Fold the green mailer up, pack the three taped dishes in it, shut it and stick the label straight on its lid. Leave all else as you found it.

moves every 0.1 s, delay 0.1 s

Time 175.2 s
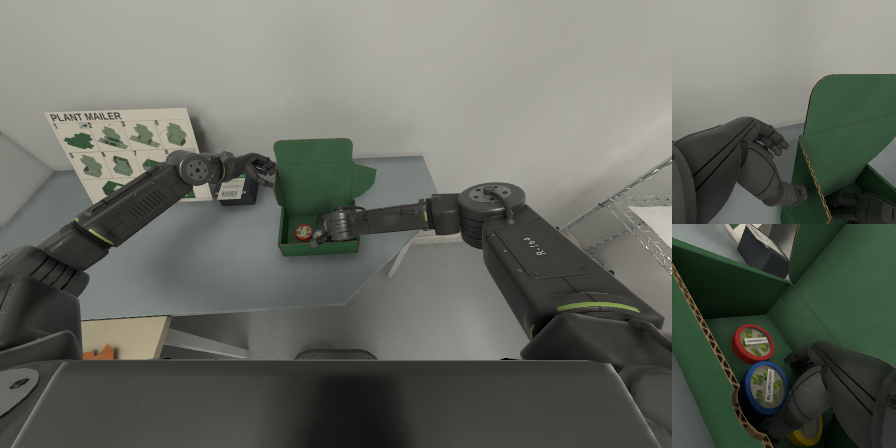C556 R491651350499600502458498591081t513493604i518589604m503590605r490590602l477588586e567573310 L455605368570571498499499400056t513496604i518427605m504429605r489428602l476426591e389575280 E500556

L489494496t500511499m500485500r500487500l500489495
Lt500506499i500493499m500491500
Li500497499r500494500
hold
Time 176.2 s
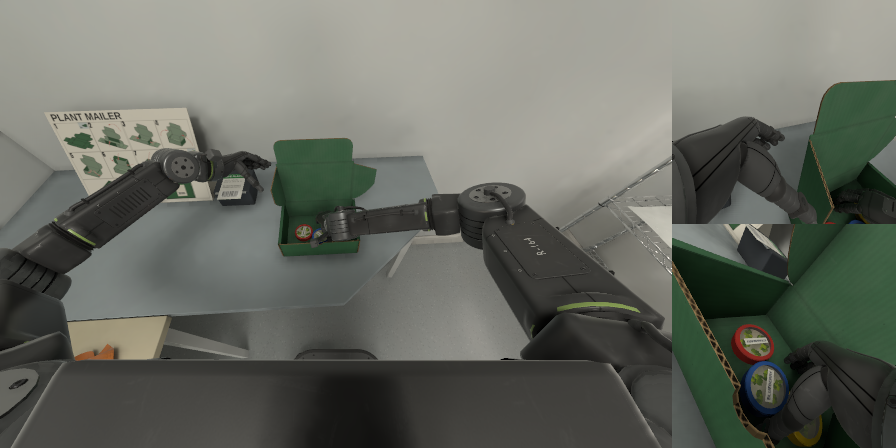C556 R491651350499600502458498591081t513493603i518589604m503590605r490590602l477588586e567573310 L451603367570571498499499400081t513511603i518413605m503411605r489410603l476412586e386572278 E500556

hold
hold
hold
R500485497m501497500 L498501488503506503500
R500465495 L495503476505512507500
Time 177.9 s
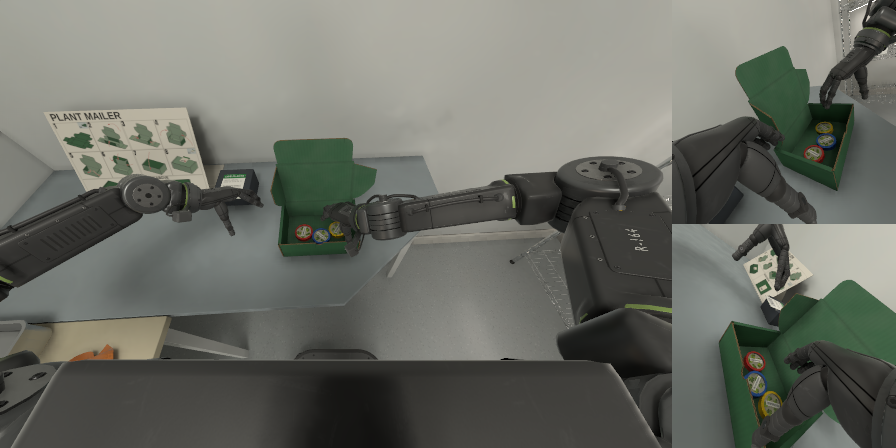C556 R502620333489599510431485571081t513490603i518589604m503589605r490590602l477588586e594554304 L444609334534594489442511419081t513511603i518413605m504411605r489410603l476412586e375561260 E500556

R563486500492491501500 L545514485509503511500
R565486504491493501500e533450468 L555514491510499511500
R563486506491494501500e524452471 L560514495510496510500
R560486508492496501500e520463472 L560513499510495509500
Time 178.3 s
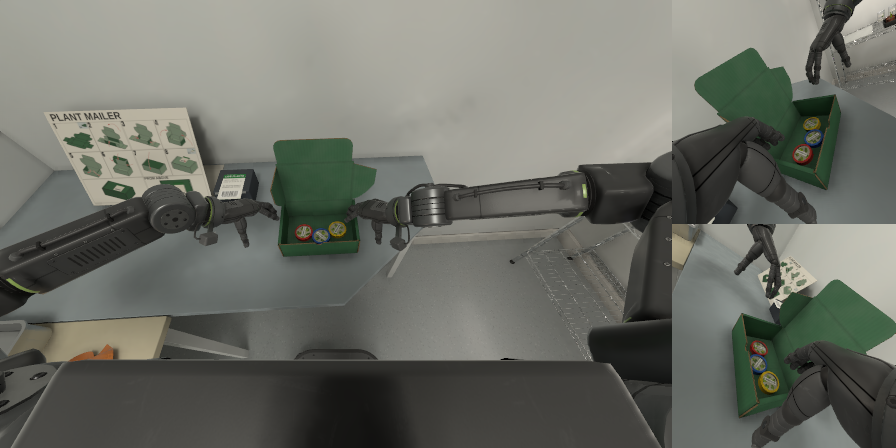C556 R523616331487599500422490562081t513490603i518589604m503589605r490590602l477588586e609538291 L458615329519598497436510424081t513511603i518413605m504411605r489410603l476412586e379570265 E500556

R549485513495497502500i500496501r500496500l500498501e518483475 L556513505509493508500
R533485521499496502500t500506502i500493502m500498500e514502483 L552515512507491508500
R521483532502494503500t500502501i500497501r500499500e508515492 L544518521503489507500
R515478545505492504500t500504501i500498501m500499500r500499500 L535520531499487507500
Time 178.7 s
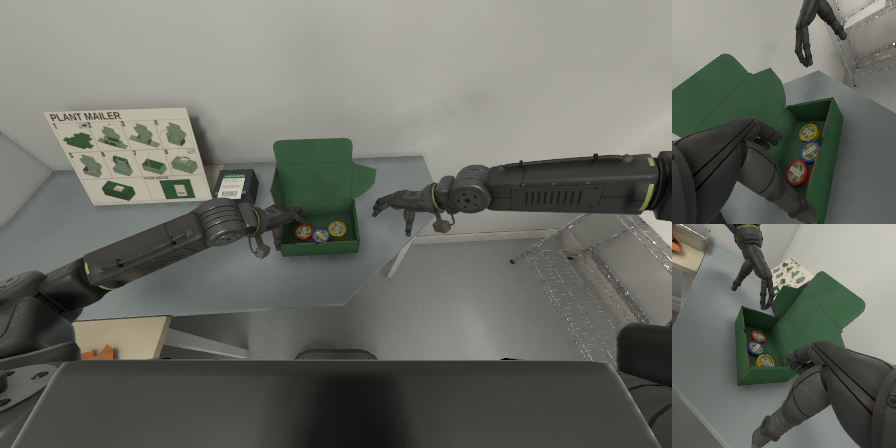C556 R537611336486599494420492559081t513492604i518584606m503588605r490586603l477586587e614536285 L475620331510599507441511420081t513511603i518413605m504411605r489410603l476412586e392585276 E500556

R512475555507491505500t500501500i500502500m500498500l500499501 L526522538495486506500
R509474561508490505500t500501500m500498500 L519524542494486506500
R502478562508490505500 L513530537494487505500e539511523
R493483561508491504500 L507539528496488503500e531512512
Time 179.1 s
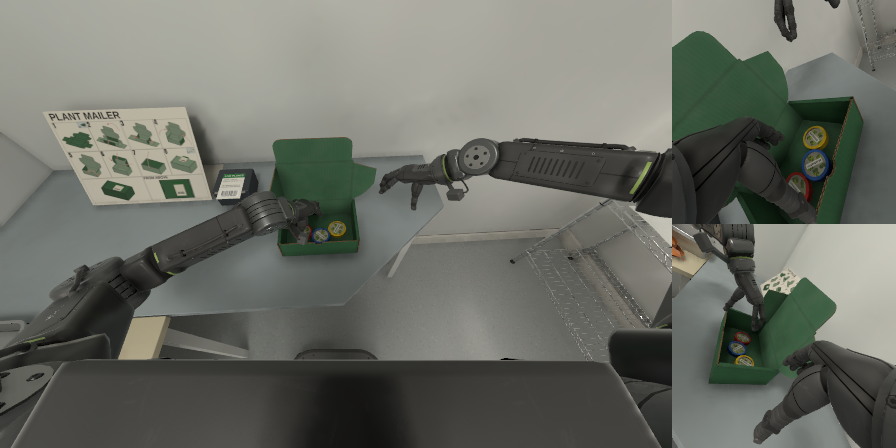C556 R541605351482598498415486551080t513493604i518585606m503586605r490586603l477585587e613540287 L483625341503600504452505413081t513511603i518413605m504411605r489410603l476412586e403591284 E500556

R482490559507492504500 L501548519498489502500
R471497558506494503500l500501500 L497555513499489501500
R463503552505495503500 L495553508500491500500
R459508543504496502500 L496544504
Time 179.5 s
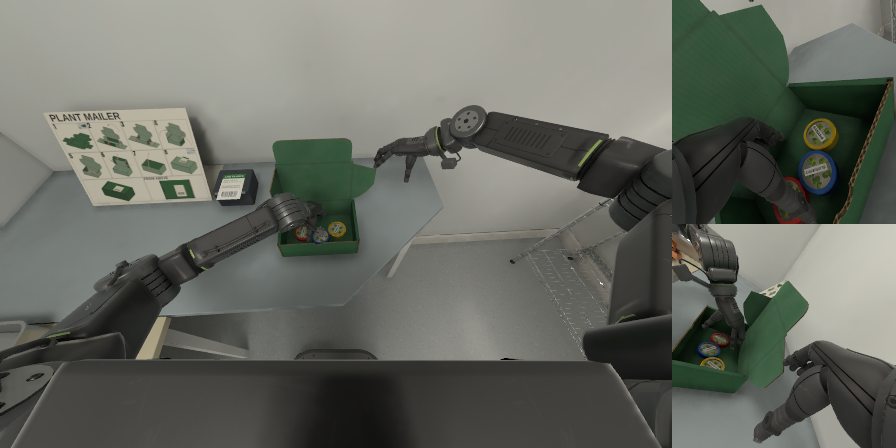C556 R536601373477597503412478541079t513494605i518585606m503586605r490586603l477584588e598548301 L485642349500600499465499406081t513511603i518413605m504411605r489410603l476412586e413597285 E500556

R457512529504497501500e452515528 L497531501
R457515514e461511521 L498518499
R461515503e471508515
R467514498e480507508
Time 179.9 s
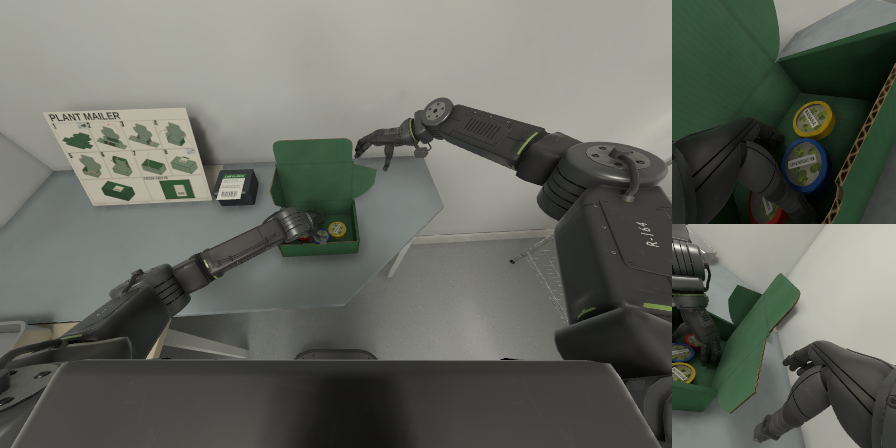C556 R523605382476597506411475537079t513494604i518585606m503586605r490586603l477584588e586552309 L484651350501600501468501405081t513511603i518413605m503410605r489410603l476412586e415600283 E500556

R477511498e485505507
hold
hold
hold
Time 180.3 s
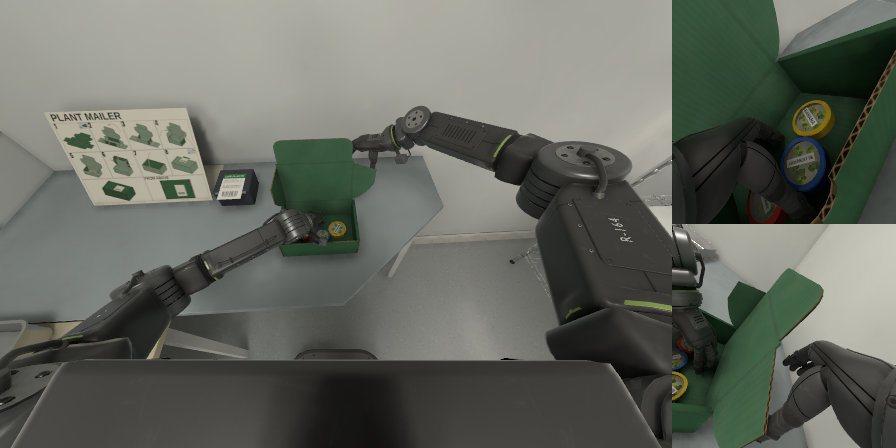C556 R516608382476597506410475537079t513494604i518585606m503586605r490586603l477584588e583553310 L484651351501600502468502405081t513511603i518413605m503410604r489410603l476412586e415600284 E500556

R499500499
Lt499499500
hold
Re499506500 Lm500500502
Re500515498
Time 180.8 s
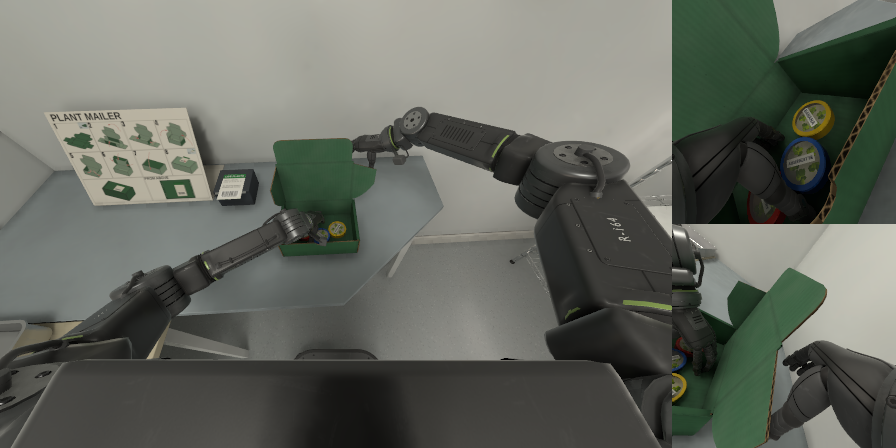C556 R515608382476597507411475537079t513494604i518585606m503586605r490586603l477584588e582554310 L484651351501600502468502405081t512511603i518413605m503410605r489410603l476412586e415600284 E500556

Re500524496
Re499528495
Re497530495
Re495531494 Lt501499500
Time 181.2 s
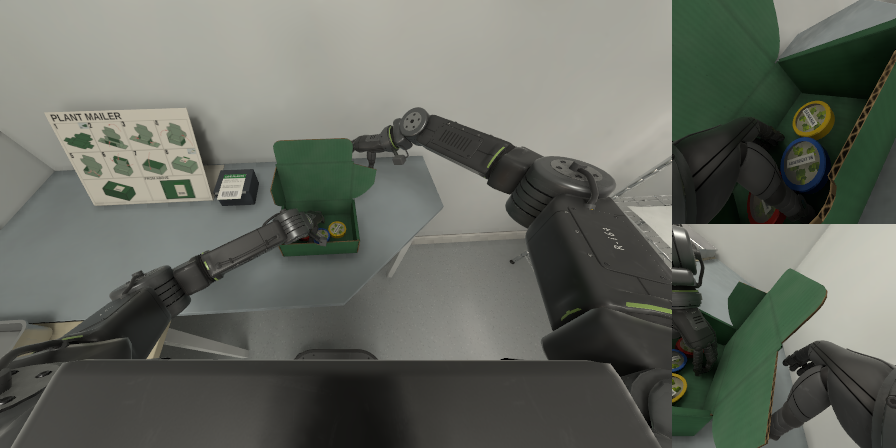C556 R515608382476597506410475537079t513494604i518585606m503586605r490586603l477584588e583559309 L484651351501600502468502405081t512511603i518413605m503411605r489410603l476412586e415600284 E500556

Re492532494 L498505499
Re489531495
hold
Re493515497 Lt500501500
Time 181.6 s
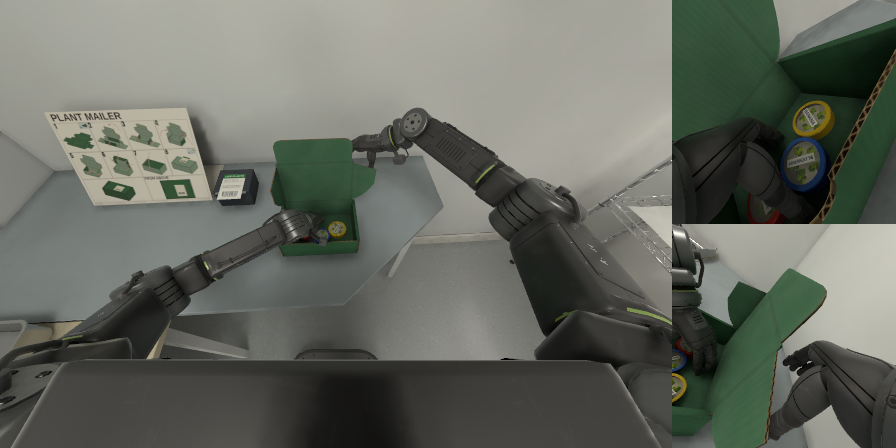C556 R515608382476597506410475537079t513494604i518585606m503586605r490586603l477584588e580571307 L484650351501600502468502405081t513510603i518413605m503410605r489410603l476412586e415600283 E500556

hold
hold
hold
hold
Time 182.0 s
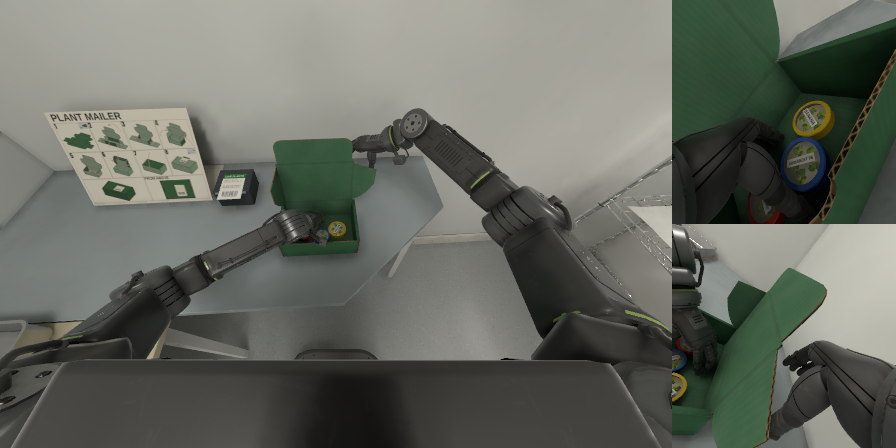C556 R516609382476597506411475537079t513494604i518585606m503586605r490586603l477584588e580572306 L484651351501600502468502405081t513511603i518413605m503410605r489410603l476412586e415600283 E500556

hold
R501499490498500503500t500497500i500503499m500502500r500503500l499503498
R503498479496501507500t500499500i500502500m500501500r500501500l500502499 Lm499500500
R505498471494501510500t500499500
R505500468492502511500t500502500i500499500m500499500r500498500l500501500
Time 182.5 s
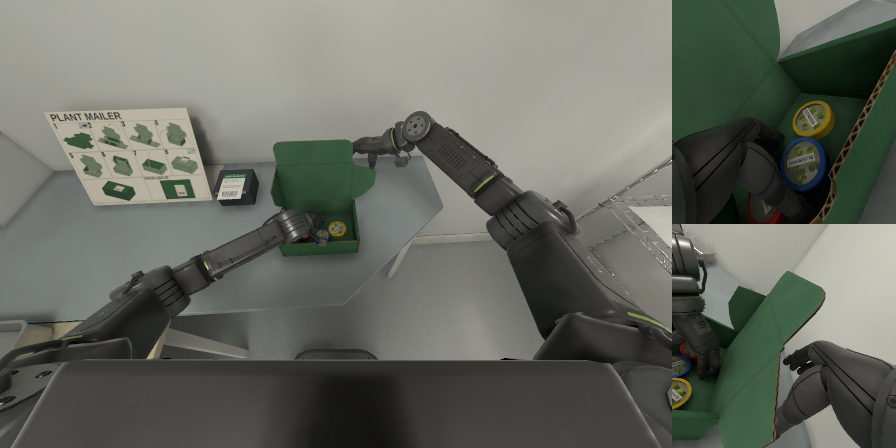C556 R516608379472596505412473538081t513492604i518586605m503587605r490587603l477585587e582574305 L484651351501600502468502405081t513511603i518413605m504410605r489410603l476412586e415600283 E500556

R503502470490504511500t500501500
R501503474488507511500t501503500i500497500m500498500l500498501 Lt500499500
R498504480485511510500t502503501m500499500r500497500l500498501
R496504485483515509500t503511502i500495501m500498500l500498501
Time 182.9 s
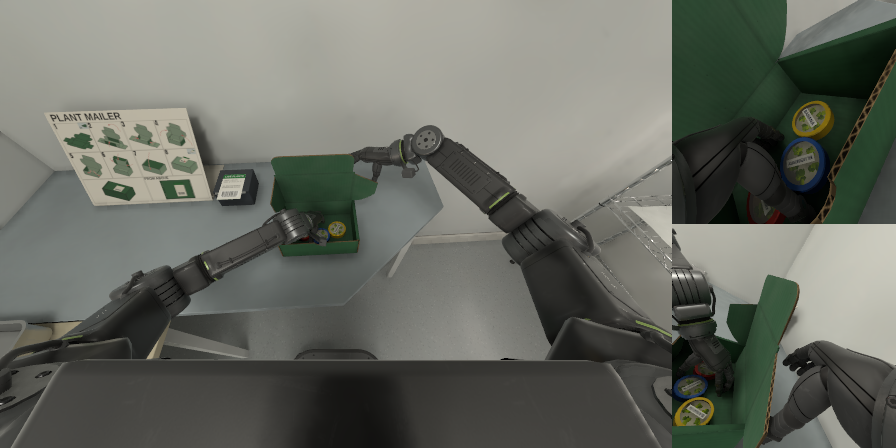C556 R516609369460591495419467548077t509494604i518583605m503585605r490585603l477584588e590579297 L484651351501600502468502405081t512511603i518412605m503410605r489410603l476412586e415600283 E500556

R494504491482517507500t504519502i500491501m500495500 Lm500499501
R492503495481518506500t504519501i499492501r500495500l500497502
R491503497481518506500t504519500i499491501m500495500l500496502e503497500
R491503499481519506500t505517498i500492500m500494500r500495500l500496502 Lt501499500
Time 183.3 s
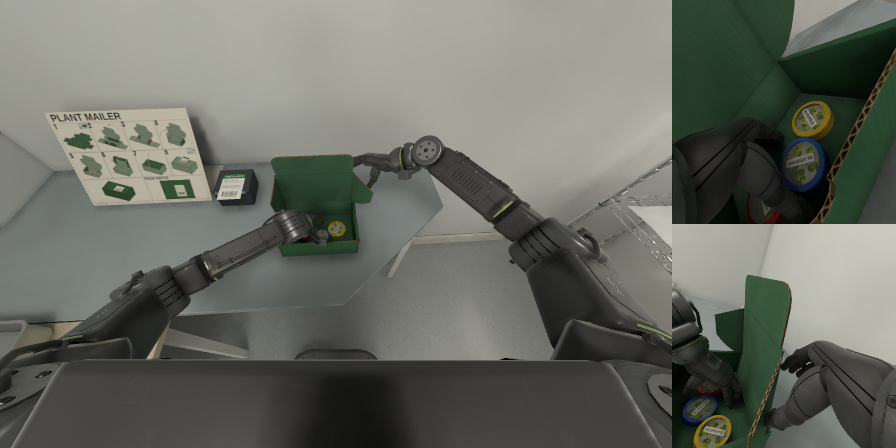C556 R514610366451586485432473568054t508511605i517574607m503580605r490580603l477581589e592580296 L484651351501600502468502405081t512510603i518412605m503410605r489410603l476412586e415600284 E500556

R491502500482519505500t505516498i500491500m500493500 Lt501498500m501500501
R490501501483520505500t504514497i500489498m500489499r500491500l500493502 Lm501500502
R490500501484520505500t504489500i500501499m500494500l500495501 Lt501497501
R489500501485521505500t504485500i501504499 Lt500498501
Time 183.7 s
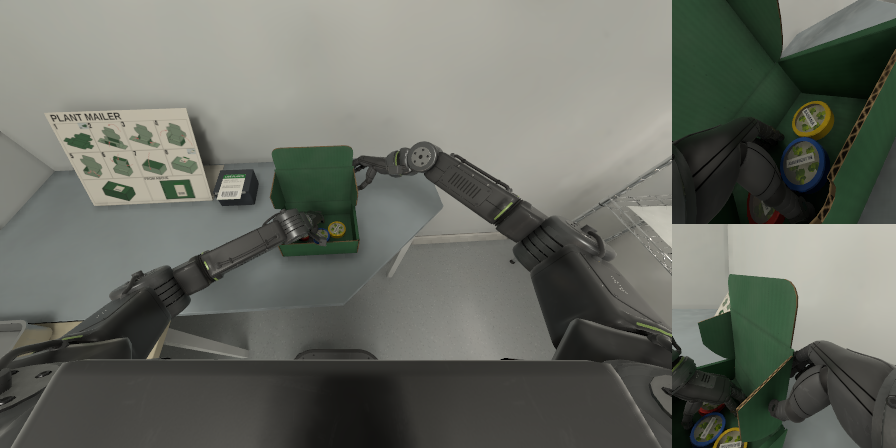C556 R512610366444581481447483583035t510521604i517565606m503571605r490573603l477575592e593579296 L484651351501600502468502405081t513509603i518412605m503410605r489410603l476412586e415600284 E500556

R489500501486522505500t505484500i501506499l500498500 Lt499501500
R490500501487523505500t506490500i500502500 Lt499503500
R490500501488524505500t506494500 Lm501499501
R490500502490523505500t504499500i500497500m500497500r500498500l500497500
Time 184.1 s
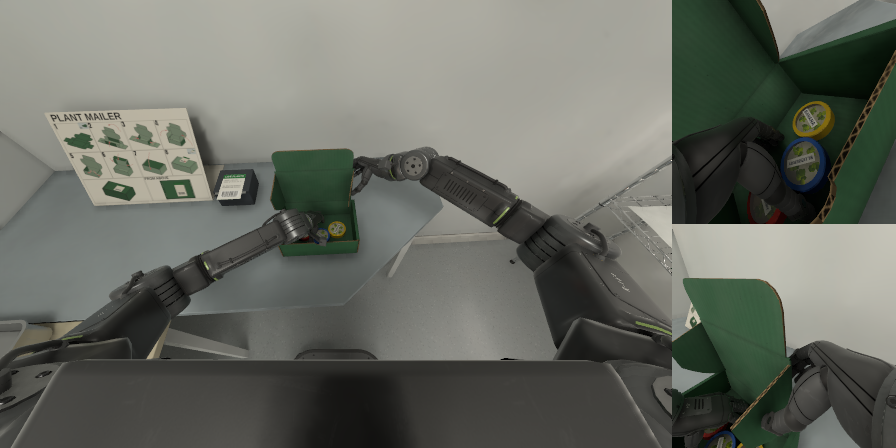C556 R509610367435574483469495595054t511503604i518570605m503570605r490570603l477572592e594578296 L484650351501600502468502405081t513510603i518412605m503411606r489410603l476412586e415600283 E500556

R492500502494517504500t502508501m500499500r500494500l500494500 Lt500501499
R494500503t501512501i500496500m500498500 Lt500501500m500499500
R497500503t501511500i500497500 Lt500501500
R498500504501502501500t501508499i500497500m500498499r500498500l500498500 Lt500500501
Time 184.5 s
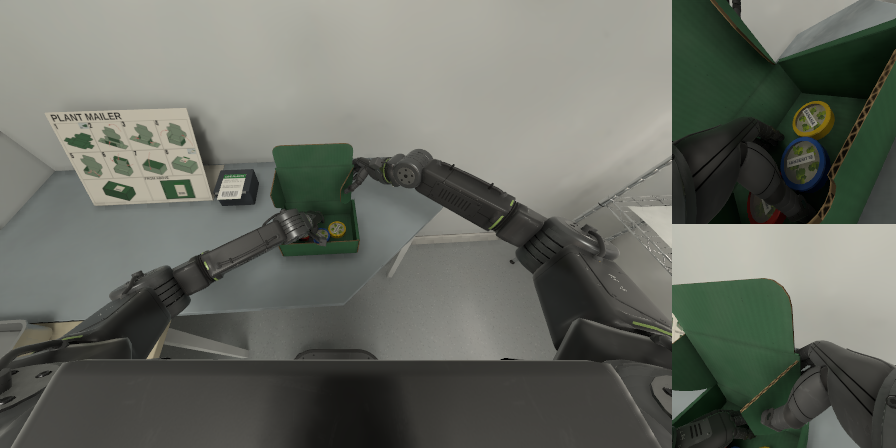C556 R507610368430571489486501599046t512509605i518567605m504568605r490565603l477567592e594579296 L484651351501600502468502405081t513511603i518412605m504410606r489410603l476412586e415600284 E500556

R499500504502501500500t501507499i500496500m500497499r500497500l500497500
R499501504502500500500t500506500i500496500m500496500r500496500l500496500
R498501504502500500500t500506500i500496500m500496500r500496500l500496500
R499501504502500500500t500506499m500497500r500497500l500496500
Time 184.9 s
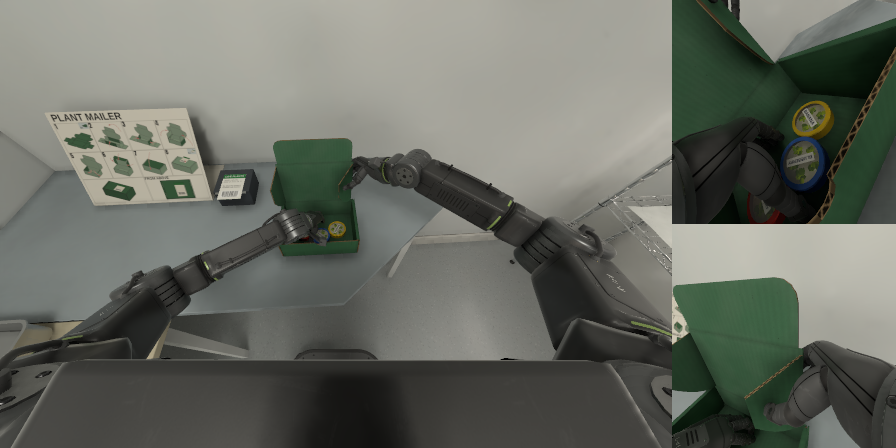C556 R507610369430571491486499599036t513515604i518563605m504564605r490561603l477562592e593579296 L484651351501600502468502405081t513511603i518412605m503410605r489410603l476412586e415600284 E500556

R499500504502500500500t500507499i500496500m500497500r500497500l500497500
R499500503502500500500t500508499i500495499m500497500r500497500l500497500
R498500503502500500500t500508499i500494499m500497500
R498500503502500500500t501510499i500493499m500496500r500497500l500498500
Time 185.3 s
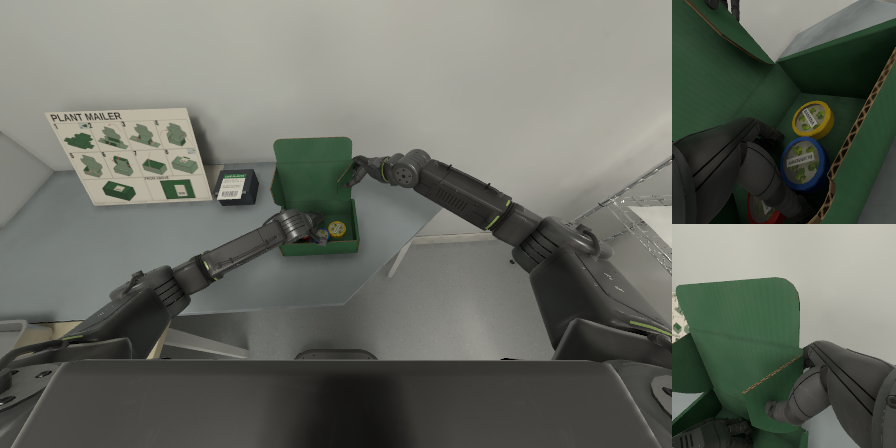C556 R506610370430571493486497599029t513519604i518560605m504560605r490557603l477559592e593579296 L484651351501600502468502405081t513511603i518412605m503410605r489410603l476412586e415600284 E500556

R499500503502500501500t501508499l500498500
R499500504502500501500t501508498r500497500l500497500
R499500504t500508498i500494499m500497499r500497500l500497500
R499500503502500500500l500497500
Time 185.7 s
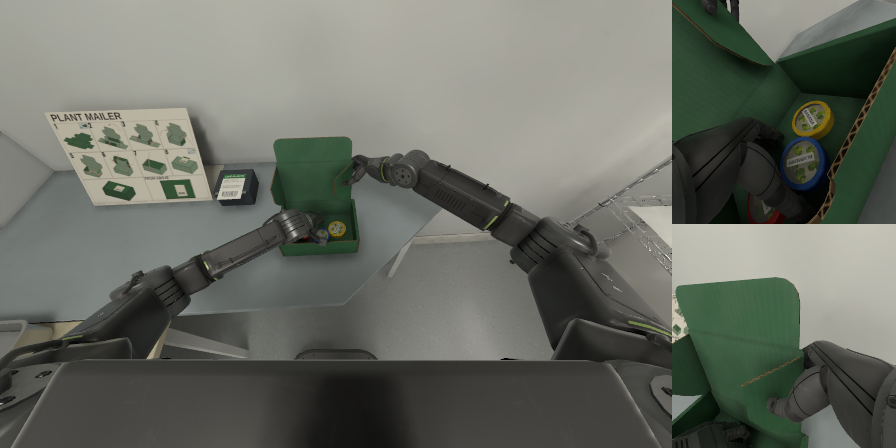C556 R506610371429570494486495599021t513523603i518556605m504557605r490554603l476556592e592580296 L484651351501600502468502405081t513511603i518412605m503410605r489410603l476412586e415600284 E500556

R499500502m500498500r500498500
Ri500496499m500499500
Rt500506499m500499500r500498500l500499500 Lm500500501
Rt500507499i500496499m500499500
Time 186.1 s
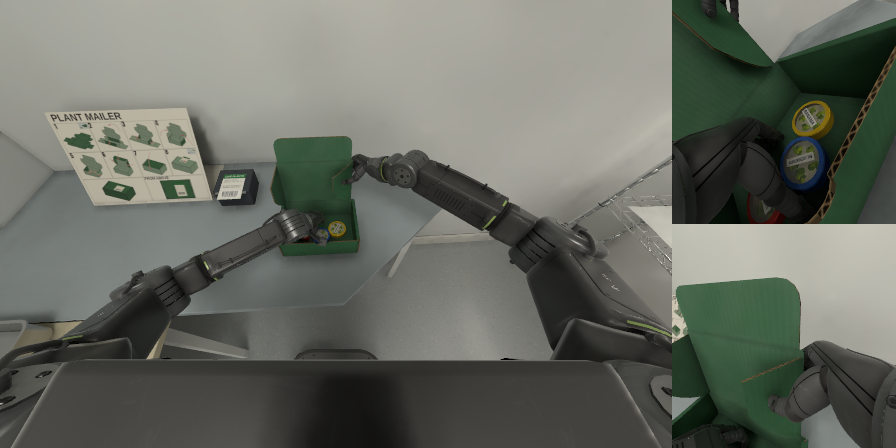C556 R506610372429571495486494599019t513524603i518555605m504555604r490552603l476554592e592580296 L484651351501600502468502405081t513511603i518412605m503410605r489410603l476412586e415600284 E500556

Rm500499500l501499500 Lt500499500
Ri500495499m500498500r500499500l501498500
Rr500498499 Lm500501501
Ri500495499
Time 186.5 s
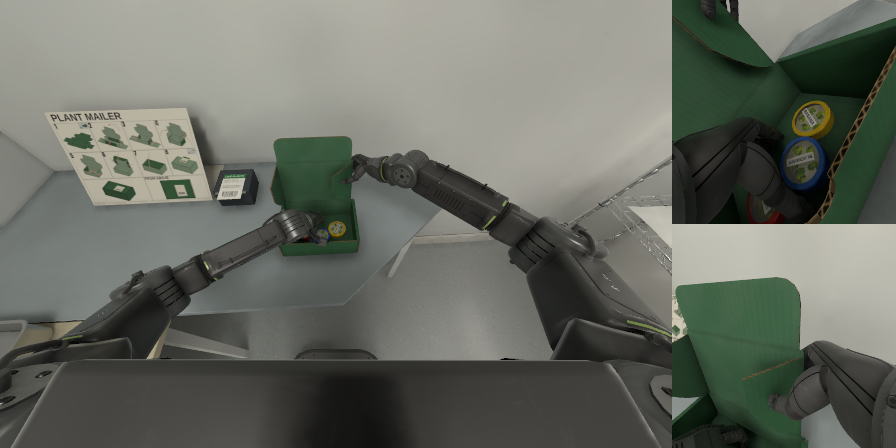C556 R506610372429571495486494599015t514526604i518554604m504553604r490550602l477552592e592580296 L484651351501600502468502405081t513510603i518412605m503410605r489410603l476412586e415600284 E500556

Rt499506498i500495499m500499500l500499500
Rt500508498i500495499m500499500
Rt500507498 Lt500500501
Rr500499500l500499500
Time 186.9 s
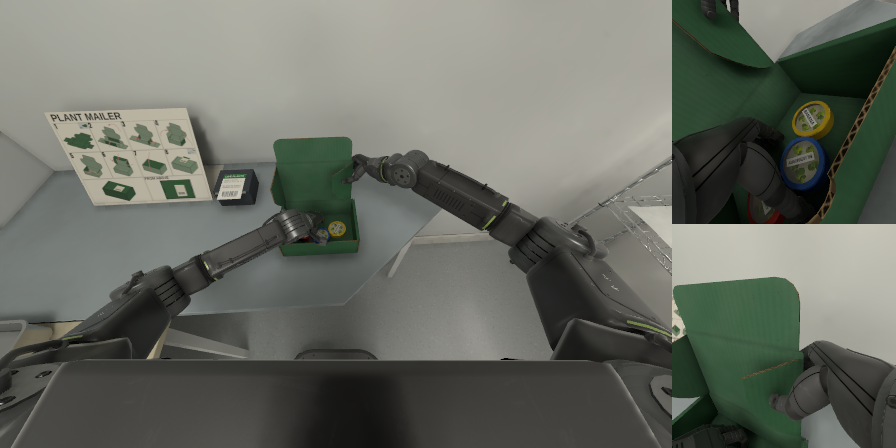C556 R506610372429571495486494599013t513527603i518552605m504552604r490550602l477551592e592580296 L484651351501600502468502405081t513510603i518412605m503410605r489410603l476412586e415600284 E500556

Rm500499500r500498500
hold
Ri499495499 Lt500501500
Rt500508498i499494499m500499500
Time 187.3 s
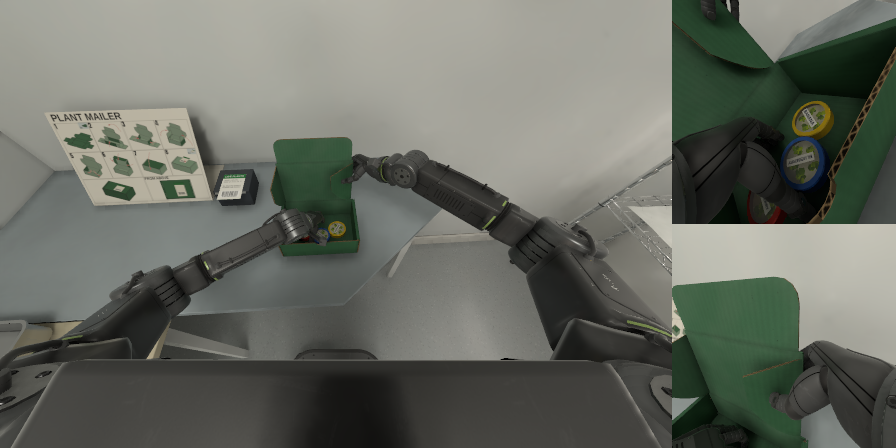C556 R506610372429571495486493599012t513527603i518552605m504551604r490548602l477550592e592580296 L484651351501600502468502405081t513510603i518412605m503410605r489410603l476412586e415600284 E500556

Rt500510497i500494498r500498499
R499500500t500511497i500494498m500498500
Rt500507498r500499500l500498500
Rt499503499i500496499
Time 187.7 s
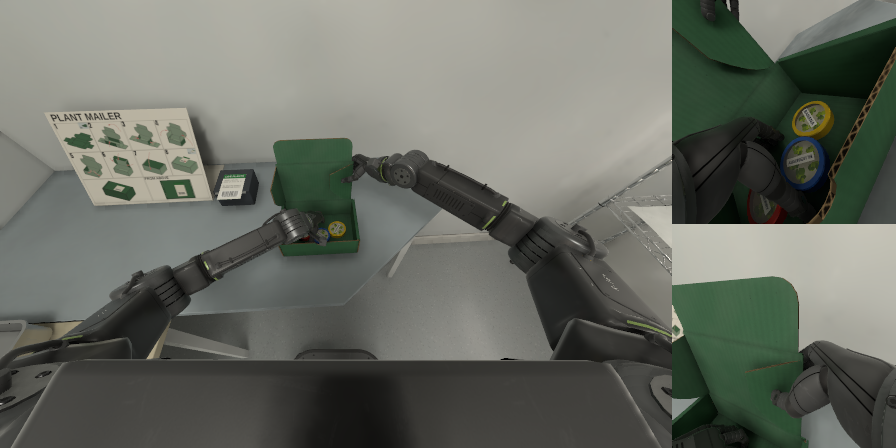C556 R506610372429571495486494599006t513531603i518550604m504550604r490547601l477550592e592580296 L484651351501600502468502405081t513511603i518412605m503410605r489410603l476412586e415600284 E500556

Lm500501501
Rl500499500
Rt500504499
Lt499500500
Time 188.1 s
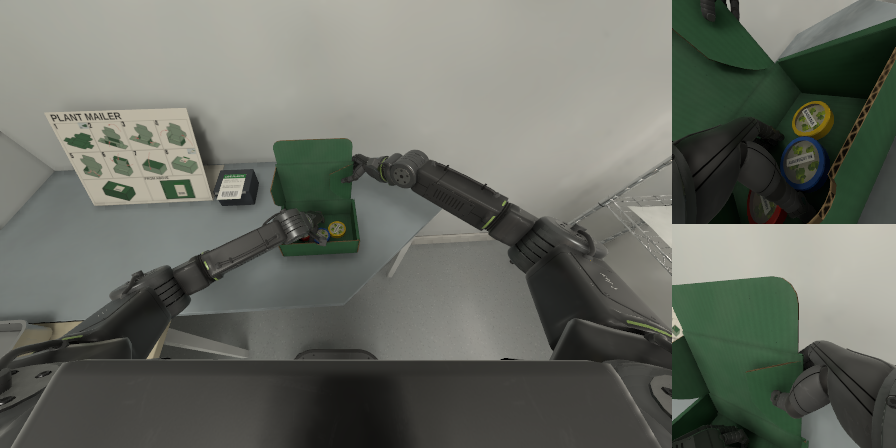C556 R506610372429571495486494599007t513530603i518549604m504549604r490547602l477548592e591580296 L484651351501600502468502405081t513511603i518412605m503410605r489410603l476412586e415600284 E500556

R500501500 L499494498
R500502500t500505499 L500476496
L501457495
Rt499506498i499496499m500499500r500499500 L502443493m500500499e490482513
Rt499507498i499494499 L500443489500503500500t501500500
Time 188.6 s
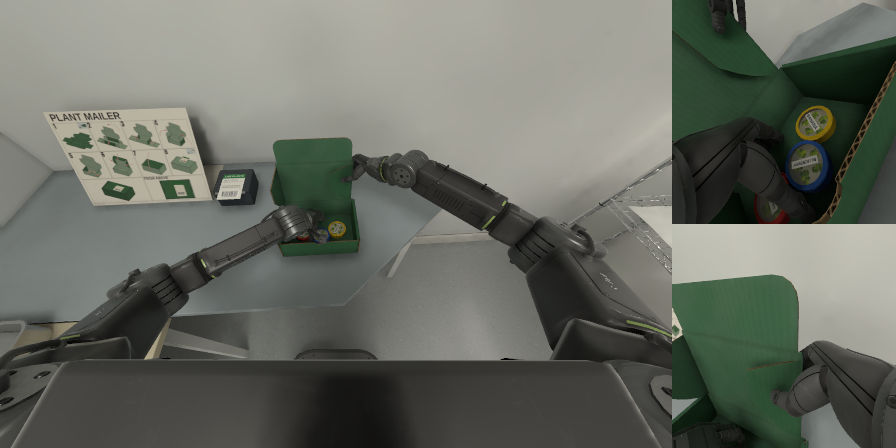C556 R506611372429570495486494599006t514531603i518549604m504549604r490547602l477548592e591580296 L484645349501600500468501405081t512511603i518412605m503411606r489410603l476412586e414598284 E500556

R500501498t499509497i500493498m500498499 L497450483502507499500
Rt499510496i500492497m500498499r500498499 L493460476504512498500
Rt499512495i500491497m500498499 L489470469506516497500
Rt500514494i499490496m500497499 L486477464507519496500
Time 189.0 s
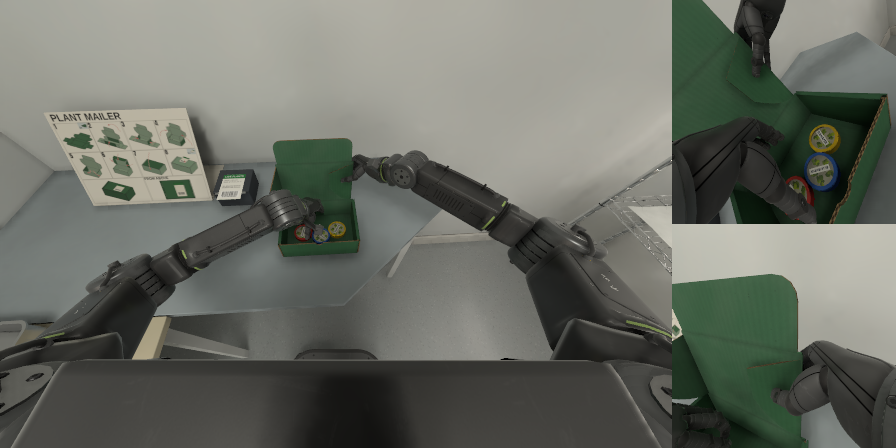C556 R506611372429570495486494599003t514533603i518548604m504548604r490546602l477548592e591580296 L484628344502600503461504408081t513511603i518412605m503411605r489410603l476412586e406592284 E500556

L483481463507521495500
Rt499515494i499488496m500496499l500498500 L478482465506520495500
L470483470504518495500
Rm500496499l500498500 L460484477501515496500
